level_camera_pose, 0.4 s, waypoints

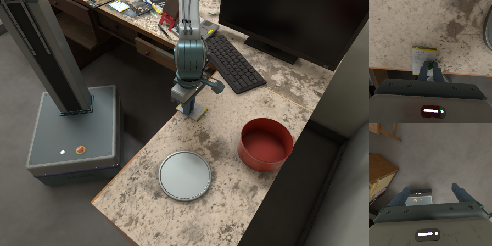R -729 503 56, 0 100 0, -99 0 -15, 110. L 16 620 489, 0 100 -1, -60 0 -80, 13. Camera 642, 0 82 57, 100 -1 0
R318626264500600500401500485110 L504655372500600499440500420013

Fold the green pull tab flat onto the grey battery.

L504659372500600500440500420013
